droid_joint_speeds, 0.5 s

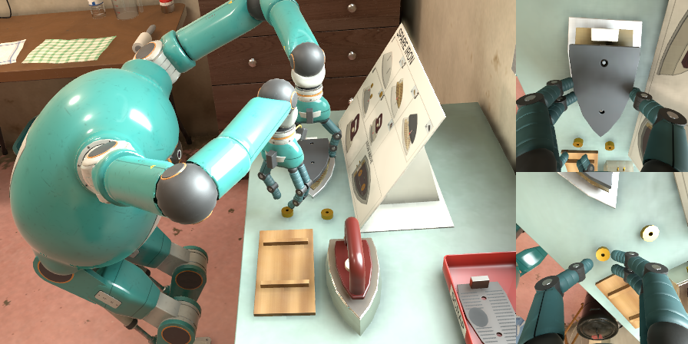R joints 138 81 -86 121 -67 90 -80, 432 -194 52, 0 0 -100, 86 -51 0, 25, tips 0 -22 145, 12 21 147, -12 21 146. L joints 145 43 -93 92 -64 80 74, 490 -20 40, 0 -3 -100, 100 -2 0, 74, tips 0 47 145, 12 -45 147, -12 -42 147. Torso joints 322. Base. Camera 495 -1163 830, -10 80 -59, 99 5 -9

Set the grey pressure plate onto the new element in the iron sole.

[0.00, 0.00, 0.00, 0.00, 0.00, 0.00, 0.00, 0.80, 0.000, 0.000, 0.000, 0.000, 0.000, 0.000, 0.000, 0.000, 0.000, -0.03, -0.01, -0.01, 0.02, -0.03, -0.03, 0.01, 0.53, 0.000, 0.000, 0.000, 0.000, 0.000, 0.000, 0.000, 0.000, 0.000, 0.000, 0.000, 0.000, 0.000]
